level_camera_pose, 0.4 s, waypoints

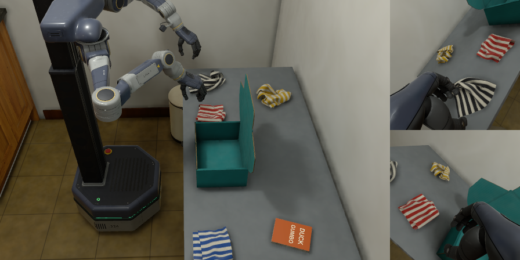R -16 1041 1296, 0 100 0, 98 0 21, 35, tips 15 22 124, 21 71 125, 4 71 125, -13 72 122, -27 74 110. L -39 1081 1672, 0 100 0, -91 0 40, 46, tips 15 -16 124, 21 -77 126, 4 -78 125, -13 -78 122, -28 -80 110. Base. Camera 2044, 0 69 72, 100 0 0
R496760574500600500598500521035t500500500i500500500m500500500r500500500l500500500 L490770668500600500409500540046t500500500i500500500m500500500r500500500l500500500 B500500500

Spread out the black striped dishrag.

R496760574500600500598500521034 L491770660500600500408500540045t500499500i500502500l500501500 B498530502
